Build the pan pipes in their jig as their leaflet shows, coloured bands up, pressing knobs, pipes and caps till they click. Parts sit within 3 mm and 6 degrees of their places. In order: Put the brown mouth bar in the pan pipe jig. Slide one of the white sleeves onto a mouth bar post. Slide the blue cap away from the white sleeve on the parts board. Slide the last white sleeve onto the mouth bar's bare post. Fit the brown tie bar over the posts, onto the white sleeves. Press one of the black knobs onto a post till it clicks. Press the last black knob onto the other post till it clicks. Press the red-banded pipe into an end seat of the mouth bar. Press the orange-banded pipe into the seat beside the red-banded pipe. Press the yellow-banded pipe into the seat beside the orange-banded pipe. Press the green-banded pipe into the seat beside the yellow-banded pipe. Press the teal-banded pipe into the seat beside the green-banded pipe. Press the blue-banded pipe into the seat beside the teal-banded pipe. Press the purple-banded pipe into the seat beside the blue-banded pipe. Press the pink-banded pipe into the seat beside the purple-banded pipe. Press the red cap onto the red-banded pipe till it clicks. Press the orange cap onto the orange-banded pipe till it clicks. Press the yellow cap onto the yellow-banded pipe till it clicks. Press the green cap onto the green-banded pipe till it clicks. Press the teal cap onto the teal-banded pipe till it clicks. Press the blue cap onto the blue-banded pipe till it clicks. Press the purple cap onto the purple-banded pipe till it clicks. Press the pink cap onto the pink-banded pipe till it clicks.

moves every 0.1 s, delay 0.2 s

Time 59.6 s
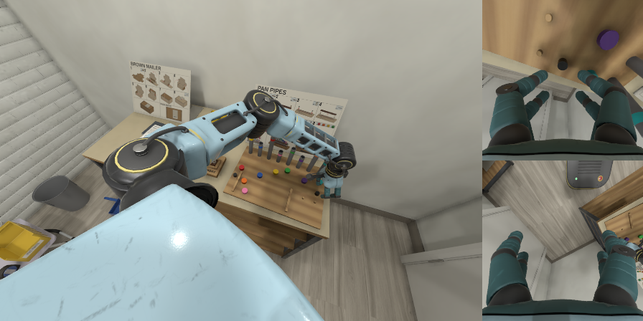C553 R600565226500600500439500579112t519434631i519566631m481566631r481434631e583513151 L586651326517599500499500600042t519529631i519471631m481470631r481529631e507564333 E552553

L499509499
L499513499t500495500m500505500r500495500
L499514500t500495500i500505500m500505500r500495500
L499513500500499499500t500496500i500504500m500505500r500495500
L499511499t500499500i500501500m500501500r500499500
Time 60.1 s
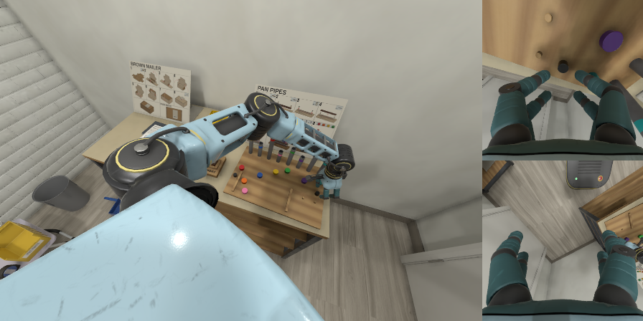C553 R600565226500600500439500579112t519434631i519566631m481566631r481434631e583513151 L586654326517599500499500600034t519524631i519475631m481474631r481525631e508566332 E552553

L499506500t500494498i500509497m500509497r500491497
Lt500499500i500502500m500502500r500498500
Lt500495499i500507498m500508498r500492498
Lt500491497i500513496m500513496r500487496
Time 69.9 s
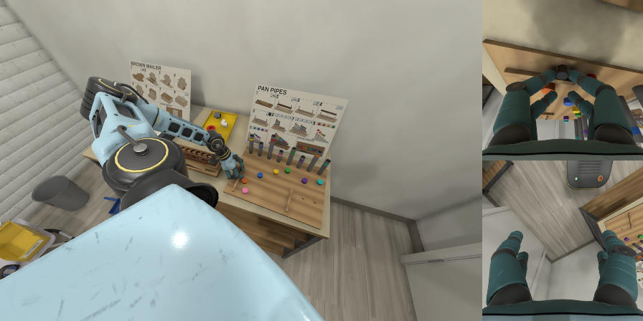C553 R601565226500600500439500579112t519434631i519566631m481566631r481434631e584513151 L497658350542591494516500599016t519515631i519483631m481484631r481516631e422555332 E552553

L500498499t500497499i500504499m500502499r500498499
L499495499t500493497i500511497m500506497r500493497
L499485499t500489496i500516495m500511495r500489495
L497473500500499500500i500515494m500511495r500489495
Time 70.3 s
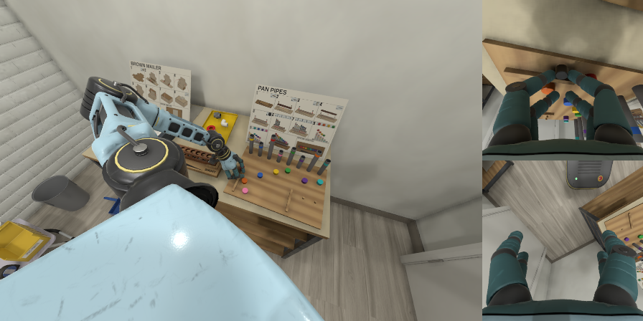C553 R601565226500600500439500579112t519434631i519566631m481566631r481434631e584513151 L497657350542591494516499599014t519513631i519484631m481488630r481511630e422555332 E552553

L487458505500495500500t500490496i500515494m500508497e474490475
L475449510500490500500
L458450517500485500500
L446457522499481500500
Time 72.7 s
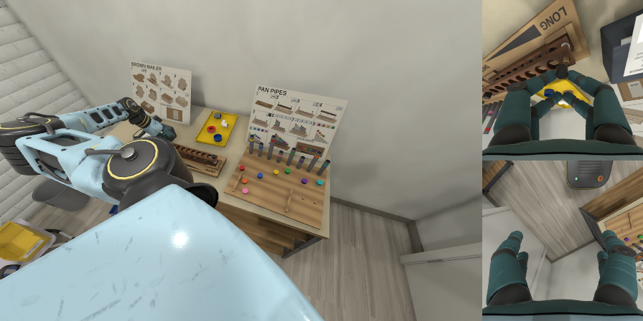C553 R601566226500600500439500579112t519434631i519566631m481566631r481434631e584513151 L414637387532591528435500576013t519513631i519484631m481492629r481508629e402558302 E552553

L496499502
L495501503
L496504502
L498507500
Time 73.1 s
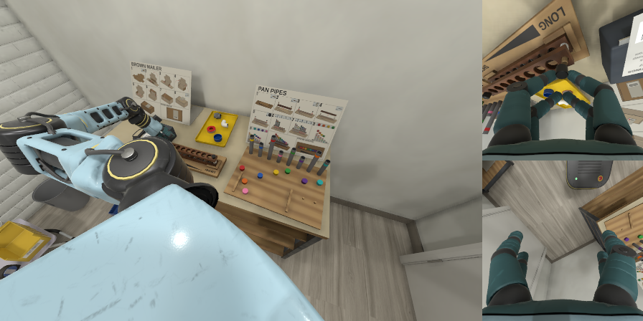C553 R601566226500600500439500579112t519434631i519566631m481566631r481434631e584513151 L413637388532591528435500576013t519513631i519484631m481492629r481508629e402558302 E552553

L500508499
L501508499
L501506499
L500504499
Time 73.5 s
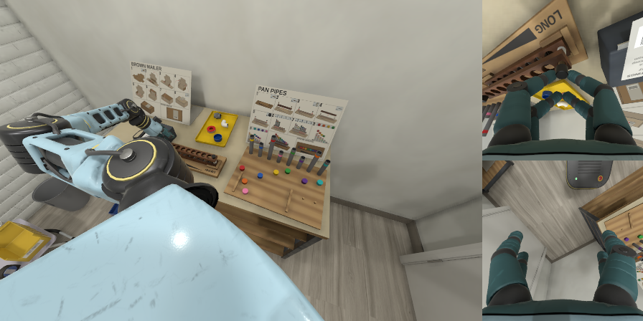C553 R601565226500600500439500579112t519434631i519566631m481566631r481434631e584513151 L412639389532591528435500576013t519513631i519484631m481492629r481508629e403559303 E552553

hold
hold
hold
L500500499t500497499i500506498
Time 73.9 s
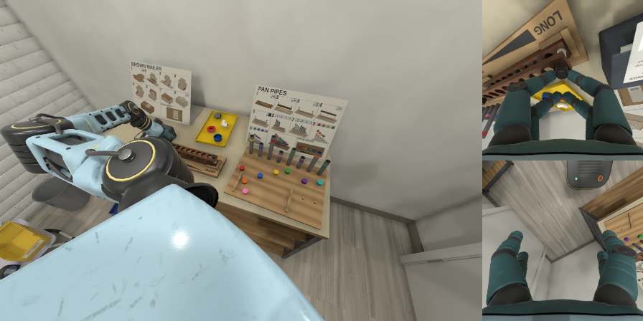C553 R601566226500600500439500579112t519434631i519566631m481566631r481434631e584513151 L412641389532591528435500576013t519513631i519484631m481492629r481508629e403560304 E552553

Lt500499500i500502500
Lt500501500i500499500m500499500r500501500
Lt500503500i500497500m500496500r500504500
Lt500505499i500495499m500494500r500506500
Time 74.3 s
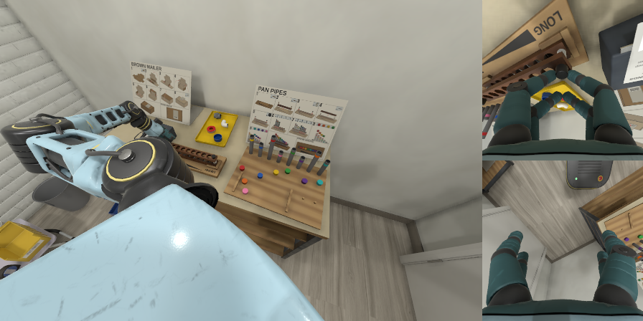C553 R601566226500600500439500579112t519434631i519566631m481566631r481434631e584513151 L412641389532591528435500576014t519514631i519484631m481492629r481508629e403560304 E552553

Lt500507499i500494499m500492501r500508501
Lt500504500i500497500m500492502r500508502
Li500500501m500494502r500506502
L500499498500501500500m500496501r500504501
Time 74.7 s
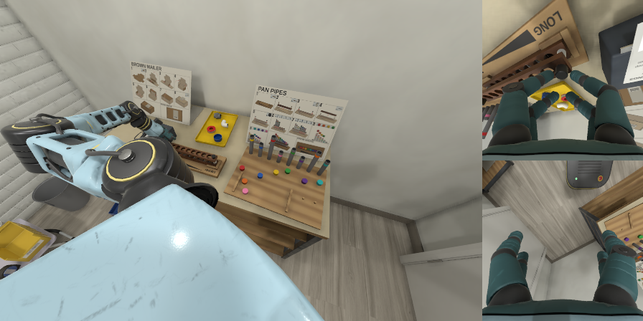C553 R601566226500600500439500579112t519434631i519566631m481566631r481434631e584513151 L412641389532591528435500576025t519519631i519479630m481486629r481514629e403560304 E552553

L500499498500504500500i500502500m500497501r500503501
L500499497500507500500
L501499497500509500500
L501499497500510500500
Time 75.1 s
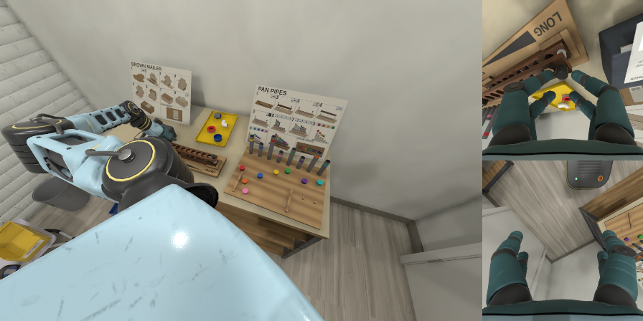C553 R601566226500600500439500579112t519434631i519566631m481566631r481434631e584513151 L412641388533591527437500577025t519520631i519479631m481481631r481519631e403560304 E552553

hold
L500499498
hold
hold
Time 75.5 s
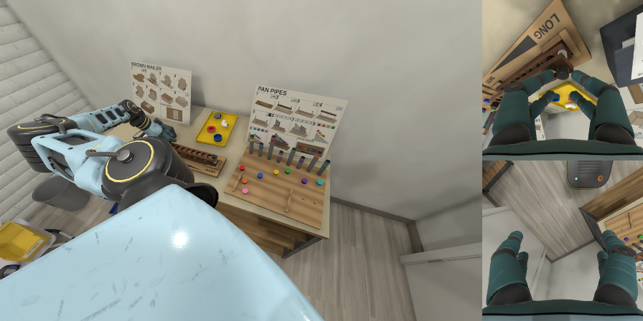C553 R601566226500600500439500579112t519434631i519566631m481566631r481434631e584513151 L412641388535591523445500583024t519520631i519480631m481480631r481520631e404561305 E552553

hold
Lt500495500i500505500m500505500r500495500
hold
Lt500495500m500505500r500495500
Lt500495500i500505500m500505500r500495500
Lt500499500i500500501m500505500r500495500
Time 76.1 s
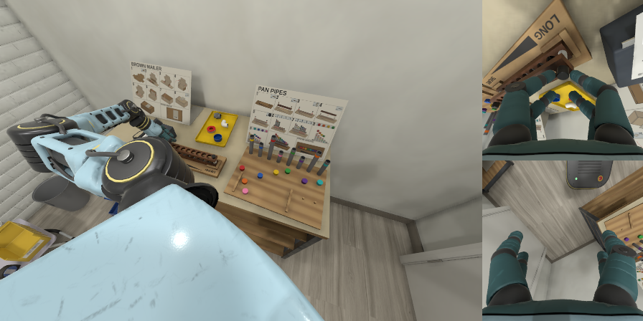C553 R601566226500600500439500579112t519434631i519566631m481566631r481434631e584513151 L412641387535591523445500583018t519517631i519483631m481483631r481517631e404561305 E552553

Lt500494498i500509497m500509497r500491497
Lt500482491i500527486m500524486r500476486
Lt500473484i500539473m500535474r500465474
Lt500475485i500537475m500529479r500472479
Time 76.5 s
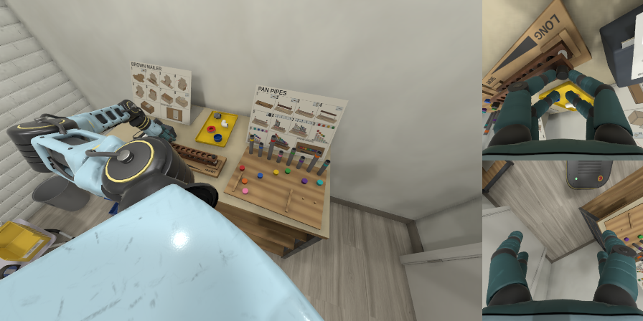C553 R601566226500600500439500579112t519434631i519566631m481566631r481434631e584513151 L412641387535591523445500583015t519515631i519484632m481489631r481511631e404561305 E552553

Lt500475486i500537475
Lt500475486i500539473m500529479r500471479
Lt500474485i500540471m500530477r500470477
hold
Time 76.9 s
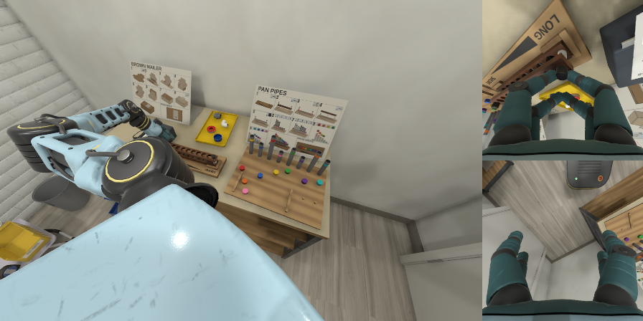C553 R601565226500600500439500579112t519434631i519566631m481566631r481434631e584513151 L412641387535591523445500583010t519512630i519486631m481495627r481505627e404561305 E552553

L501502499
L501505499
L501508500
L501509500
L501509500
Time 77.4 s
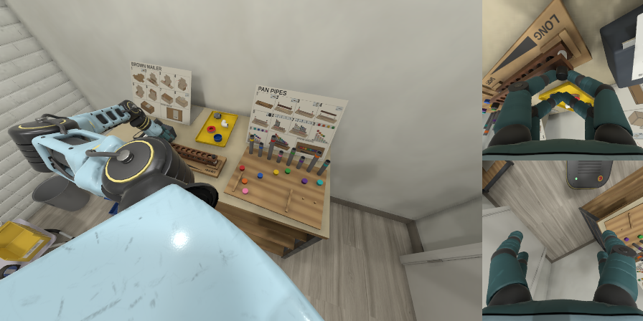C553 R601566226500600500439500579112t519434631i519566631m481566631r481434631e584513151 L412642388535591523445500583010t519512630i519486631m481495627r481505627e404561306 E552553

hold
Lt500470482i500541469m500532474r500468474
Lm500533473r500467473
Li500541469
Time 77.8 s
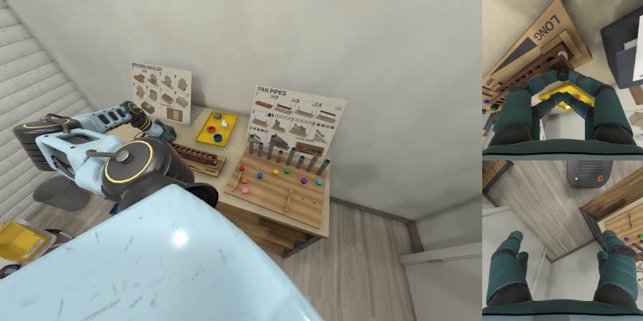C553 R601566226500600500439500579112t519434631i519566631m481566631r481434631e584513152 L412642389535591523445500583010t519513630i519487630m481495627r481505627e404562308 E552553

Lt500476487i500534478m500527481r500474481
L500504500t500491497i500513495m500510495r500490495
L499501499t500501500i500499500m500499500r500501500
L499499499t500503500i500497500m500497500r500503500
L500498499t500505500i500495500m500495500r500505500
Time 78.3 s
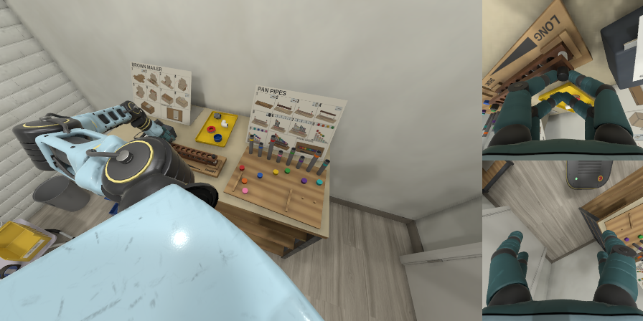C553 R601566226500600500439500579112t519434631i519566631m481566631r481434631e584513152 L412642388535591523445500583011t519514630i519487630m481495628r481505627e404561307 E552553

L500497499t500511501i500489501m500486502r500514502
L500494499i500488501m500485503r500515503
L500489499t500506501i500493501r500513503e498498496
L502484499t500501500i500498500m500492501r500508501e497496495
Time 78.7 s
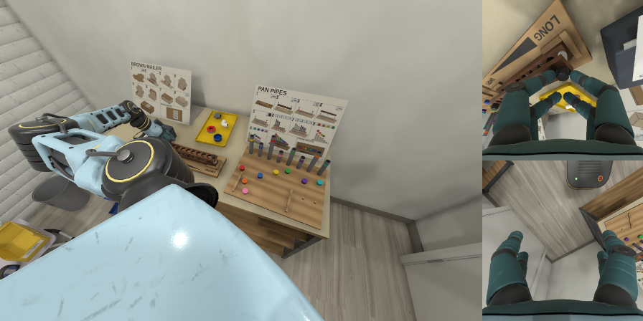C553 R601565226500600500439500579112t519434631i519566631m481566631r481434631e584513151 L412642387535591523445500583022t519519630i519481630m481489628r481511628e404561305 E552553

L511482499e497492494
L522483498500501500500r500503500e497489495
L540483496500502501500e497486496
L556482495499502502500e498484498
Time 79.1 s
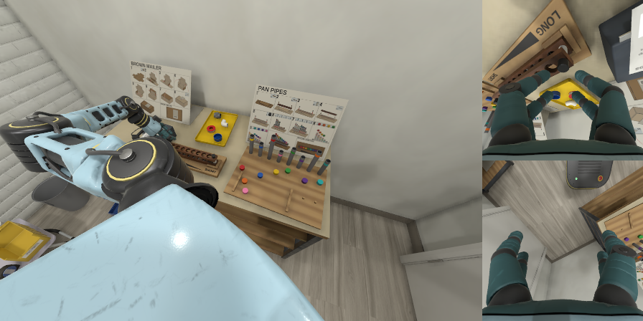C553 R601565226500600500439500579112t519434631i519566631m481566631r481434631e584513151 L413637387535591523445500583035t519525631i519474631m481477631r481523631e403559304 E552553

L568481494498503502500
L573481494498503502500
L575481494498504503500
L575482494497504503500e511489524
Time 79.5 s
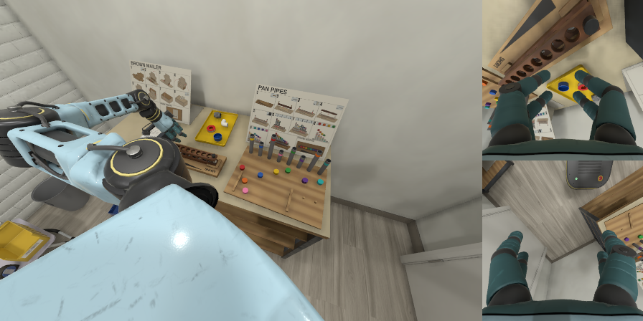C553 R601564226500600500439500579112t519434631i519566631m481566631r481434631e584513152 L434629386533592521447500585034t519525631i519475631m481476631r481525631e403550305 E552553

L576483494497505504500e513495527
L576484494497505504500
L575485494498505504500
L575486493498505504500
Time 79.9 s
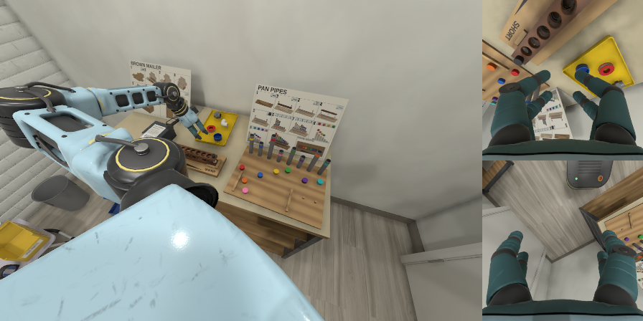C553 R601565226500600500439500579112t519434631i519566631m481566631r481434631e584513151 L460623384529594517451500587034t519525631i519475631m481476631r481525631e407548314 E552553

L575486493498505504500
L576487493498504504500
L576488494498504503500
L576490494498504503500
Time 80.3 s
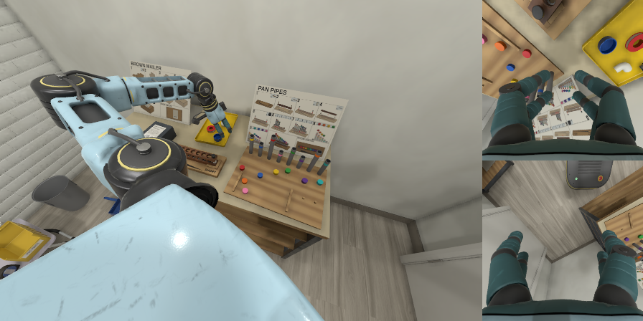C553 R601565226500600500439500579112t519434631i519566631m481566631r481434631e584513151 L483619382525596513456500590034t519525631i519475631m481476631r481525631e415549325 E552553

L576492493498504503500
L575494493499503503500
L572496493
L567499494e559506520
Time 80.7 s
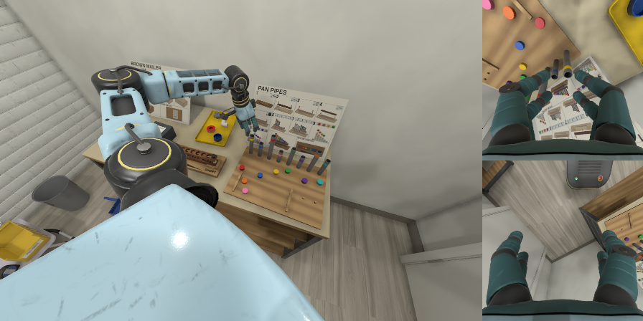C553 R601565226500600500439500579112t519434631i519566631m481566631r481434631e584513151 L514616380520598508461501592034t519525631i519475631m481476631r481525631e438554342 E552553

L552502494
L536502496
L518502498
L507501499
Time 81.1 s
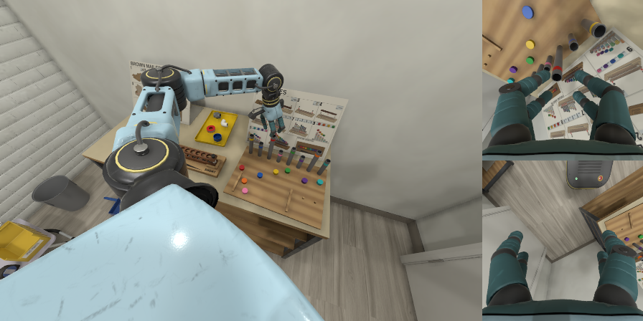C553 R601565226500600500439500579112t519434631i519566631m481566631r481434631e583513151 L534615378519598507461501592034t519525631i519475631m481475631r481525631e452555346 E552553

hold
hold
hold
L500509500500501500500t500497500i500504500m500503500r500497500
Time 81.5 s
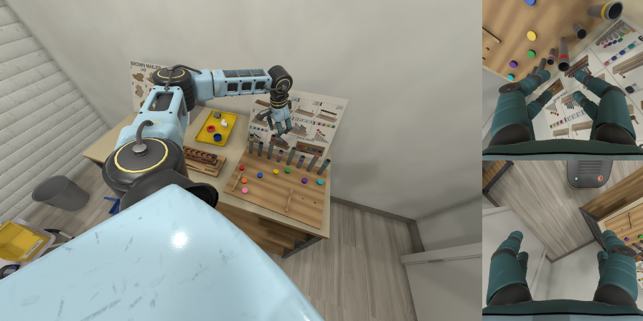C553 R601564226500600500439500579112t519434631i519566631m481566631r481434631e583513151 L539616378519598508461500592034t519525631i519475631m481475631r481525631e456556347 E552553

L500518501t500493499i500510498m500509498r500490498
L499520500t500497500i500503500m500503500r500497500
L499515500t500492498i500512497m500512497r500488497
L499508499t500501500i500498501m500498501r500502501
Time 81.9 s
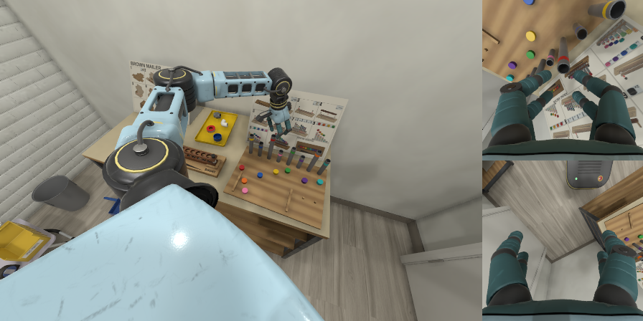C553 R601564226500600500439500579112t519434631i519566631m481566631r481434631e583513151 L539620378519598508462500593025t519521631i519480630m481480630r481520630e457557347 E552553

Lt500502501
Li500494502
Li500497501
hold
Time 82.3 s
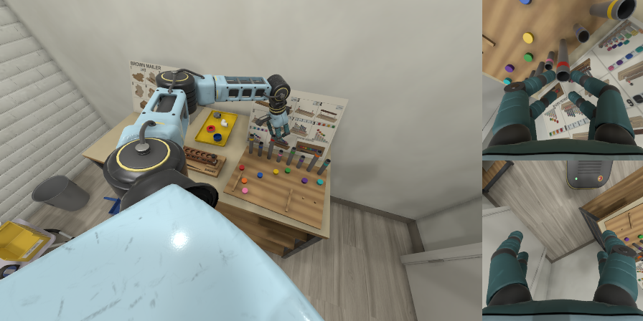C553 R601564226500600500439500579112t519434631i519566631m481566631r481434631e583513151 L539623378519598508462500593022t519520630i519481630m481482630r481518630e457558347 E552553

Lt500494500i500505500m500505500r500495500
L499500500m500510500r500490500
Lt500494500i500505500r500493500
L499501499t500494500i500505500m500504500
Lt500494498i500508497m500506498r500494498
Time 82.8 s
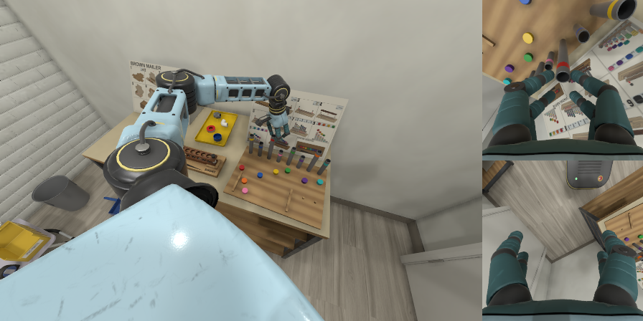C553 R601564226500600500439500579112t519434631i519566631m481566631r481434631e583513151 L539623378520598508462500593020t519517631i519481631m481483631r481517631e457558347 E552553

L500500499t500484492i500526488m500521489r500478489
Lt500475486i500538476m500533478r500466478
L500498500t500476487i500537477m500527481r500472481
L499495499m500525483r500475483
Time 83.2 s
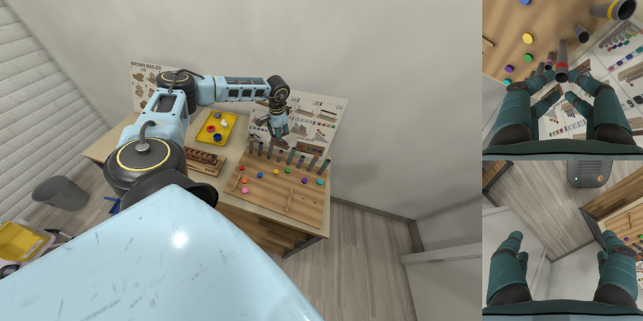C553 R601564226500600500439500579112t519434631i519566631m481566631r481434631e583513151 L539624378519598508462500593014t519514631i519483631m481495628r481506628e457558347 E552553

L499484499
L499471499
L496453499500501500500
L492438499500503500500
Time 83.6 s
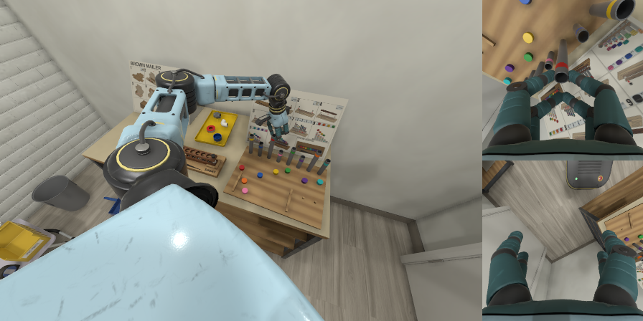C553 R601564226500600500439500579112t519434631i519566631m481566631r481434631e583513151 L539621378520598508462500593014t519513630i519483631m481495627r481505628e457557347 E552553

L483430500500506500500
L472429501499509501500
L458435502499512501500
L445444503499513500500
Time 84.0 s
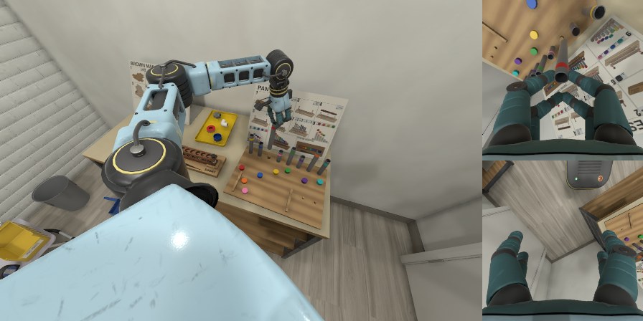C553 R601565226500600500439500579112t519434631i519566631m481566631r481434631e583513151 L535599379520598507466500594014t519513630i519483631m481495627r481505628e452551347 E552553

L434457503499514500500
L427468504498515500500
L423480504498517501500
L421489504498517501500
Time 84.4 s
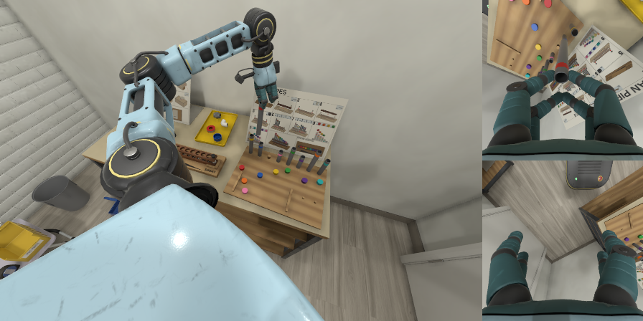C553 R601564226500600500439500579112t519434631i519566631m481566631r481434631e583513151 L516581380522598504482500598014t519513630i519483631m481495627r481505628e438549342 E552553

L420498504499517501500
L419504504499517501500
L419509504499517501500e467506473
L420513504499516501500e471506474
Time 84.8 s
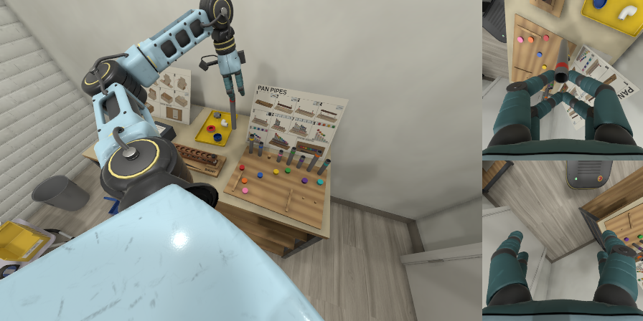C553 R601564226500600500439500579112t519434631i519566631m481566631r481434631e584513151 L492577382522598498499502600014t519513630i519483631m481495627r481505628e426549335 E552553

L421517504499515501500e475506475
L422520504499514501500e481504477
L423524504499512501500e484504479
L424527503499510501500e487503482
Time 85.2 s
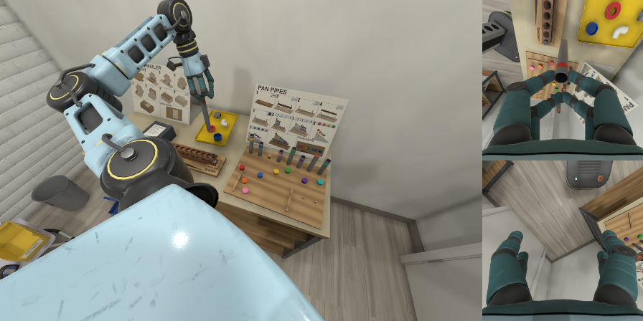C553 R601564226500600500439500579112t519434631i519566631m481566631r481434631e584513151 L465582384521598493519503598014t519513630i519483631m481495627r481505628e415551325 E552553

L428530503500507501500e489503484
L434531502
L449527501501502501500t500478489i500538476r500475483
L465522500
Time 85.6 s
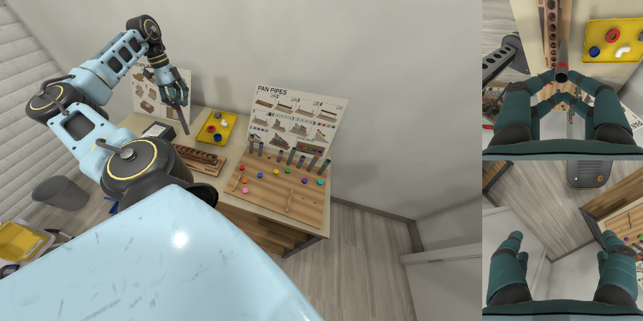C553 R601565226500600500439500579112t519434631i519566631m481566631r481434631e584513151 L436593386520597489532504595014t519513630i519483631m481495627r481505628e409553317 E552553

L482517500
L493513499
L498509499
L500505498500500501500
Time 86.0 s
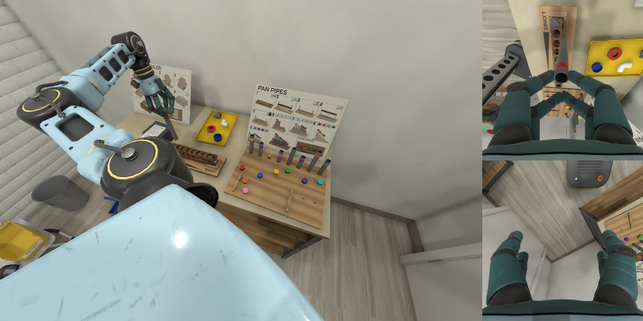C553 R601565226500600500439500579112t519434631i519566631m481566631r481434631e584513151 L424601386520597489533504594014t519513630i519484631m481495627r481505628e409553316 E552553

L500502499
L500500499
hold
hold
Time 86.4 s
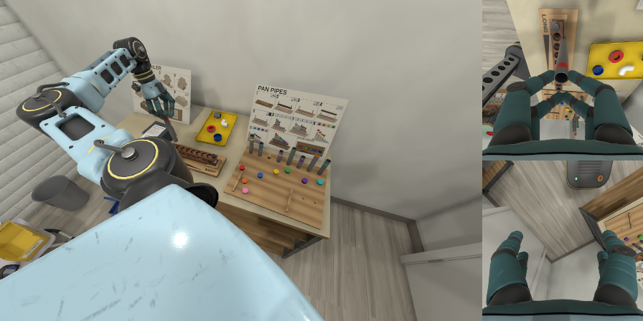C553 R601565226500600500439500579112t519434631i519566631m481566631r481434631e584513151 L424603387519598489533504594014t519513630i519484631m481495627r481505628e409553316 E552553

L494502492
L489505486
L488505484
L491504487
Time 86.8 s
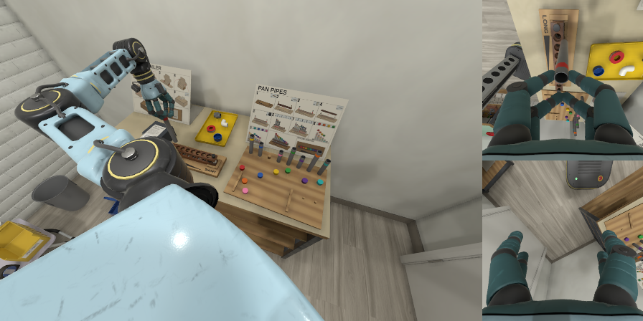C553 R601565226500600500439500579112t519434631i519566631m481566631r481434631e584513151 L423603385519598489533504594014t519513630i519484631m481495627r481505628e408553315 E552553

L495505492
L498507496e499506497
L499508498e500506499
L500508499
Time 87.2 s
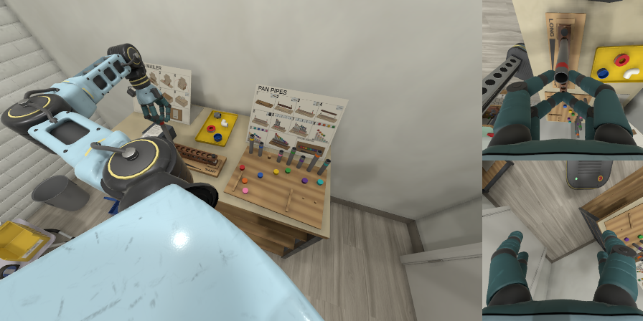C553 R601565226500600500439500579112t519434631i519566631m481566631r481434631e584513151 L420606382519598489533504594014t519513630i519484631m481495627r481505628e406553311 E552553

hold
L500502499
hold
hold
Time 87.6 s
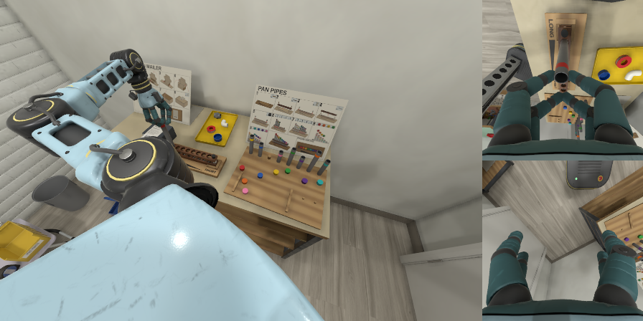C553 R601565226500600500439500579112t519434631i519566631m481566631r481434631e584513151 L420609382519598489533504594014t519513630i519484631m481495627r481505628e406555311 E552553

L500506499
L500513499
L500519499501500500500
L500521498
L500521498
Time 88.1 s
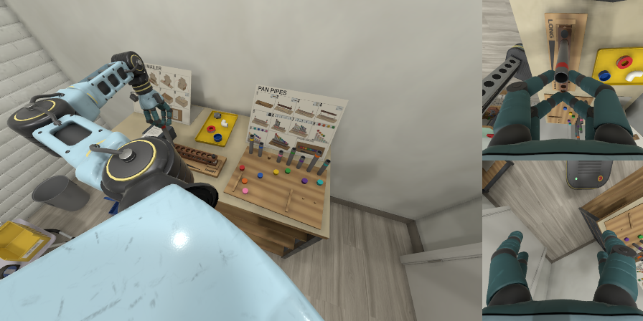C553 R601565226500600500439500579112t519434631i519566631m481566631r481434631e584513151 L420611382519598489533504594014t519513630i519484631m481495627r481505628e406556311 E552553

L500520498
L501518498
L501515498
hold
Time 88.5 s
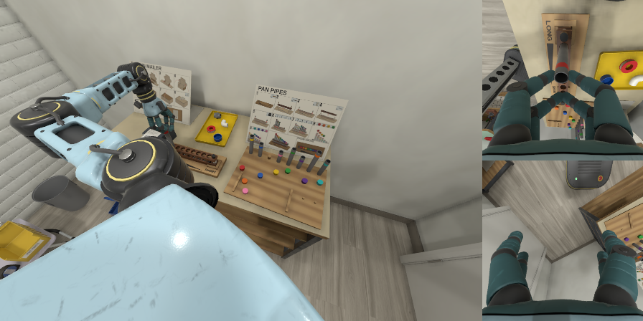C553 R601565226500600500439500579112t519434631i519566631m481566631r481434631e584513151 L420619382519598490533504594014t519513630i519484631m481495627r481505628e406557311 E552553

L500510499t500476487i500537477r500474482
Lt500475486i500538476m500527481r500473480
Lt500474486i500539475m500528480r500472479
Lt500473485i500540473m500530478r500470477
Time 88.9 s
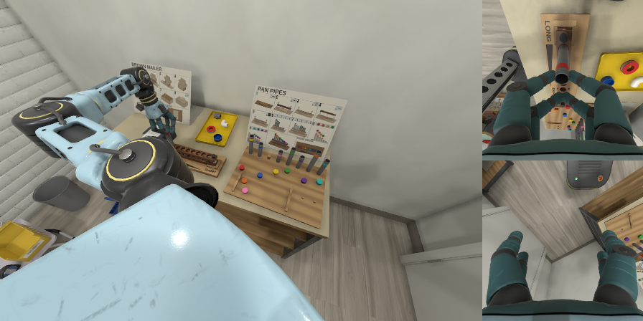C553 R601566226500600500439500579112t519434631i519566631m481566631r481434631e584513152 L420621383518598491533503594013t519514630i519484630m481495627r481505628e406557313 E552553

L499508500t500478490i500533481m500524484r500475484
L498505500t500492497i500512495m500509495r500491495
L498502500t500501500i500499500m500499500r500501500
L498501500499500499500t500504500i500497500m500497500r500503500
L499499499t500505500i500496500m500495500r500505500
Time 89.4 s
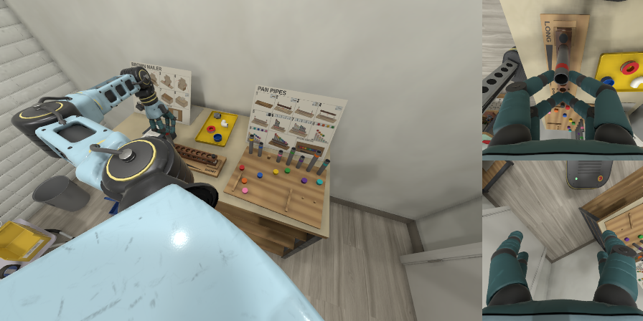C553 R601565226500600500439500579112t519434631i519566631m481566631r481434631e584513152 L420621382518598491533503594015t519514629i519483630m481495628r481506628e406557312 E552553

L500497499t500511501i500491500m500486502r500514502
L501493498t500509501m500485502r500515502
L501486498t500505501i500496500m500487502r500513502e499500498
L503478498m500492502e499501499
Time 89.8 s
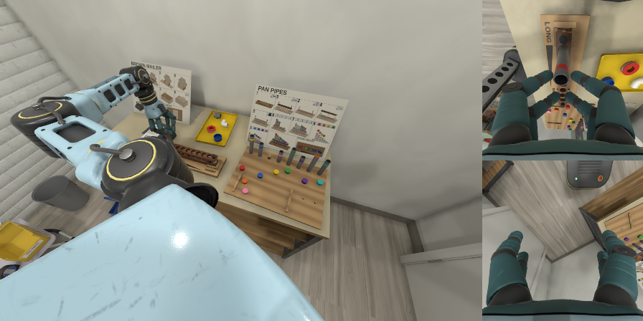C553 R601565226500600500439500579112t519434631i519566631m481566631r481434631e584513151 L420620382518598490533504594029t519522630i519477631m481486629r481514629e406556311 E552553

L513474497r500504501
L528475495m500497501
L549482492500499500500
L566488489
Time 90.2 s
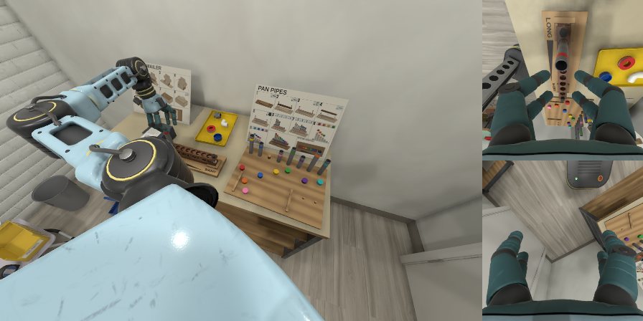C553 R601564226500600500439500579112t519434631i519566631m481566631r481434631e584513151 L423613381518598490533503594034t519525631i519474631m481476631r481524630e406556311 E552553

L576494487500498500500e505501509
L579497486500497499500r500501500
L580500487500497499500t500501500
L580502487500497498500
